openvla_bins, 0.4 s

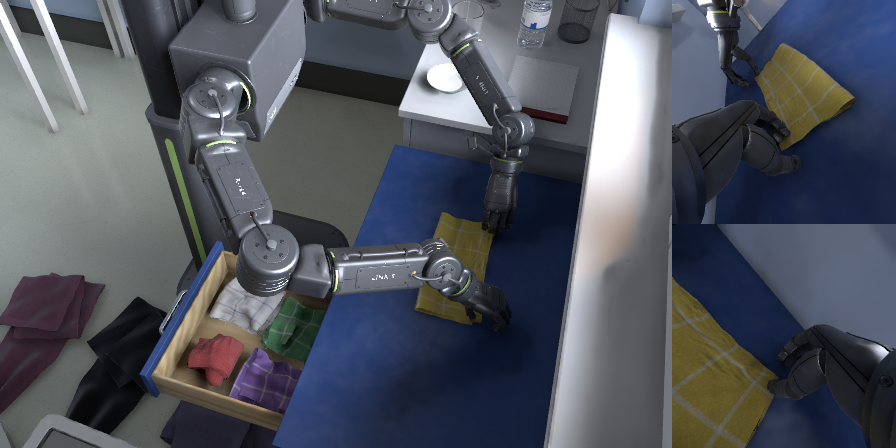R 283 175 1263, 8 64 76, 99 4 -14, 29, tips 13 18 105, 18 60 105, 3 60 105, -11 60 102, -23 63 91. L 327 -11 1414, 4 59 80, 25 -78 57, 30, tips 13 -18 105, 18 -61 105, 3 -61 106, -11 -61 102, -23 -62 92. Base. Camera 1217, -3 -64 -77

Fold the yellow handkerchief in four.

132 125 122 128 128 128 92 128 128 128 128 128 128 128 128 128 128 128 128 128 128 128 131 118 128 128 128 128 93 128 128 128 128 128 128 128 128 128 128 128 128 128 128 128 128 128 128
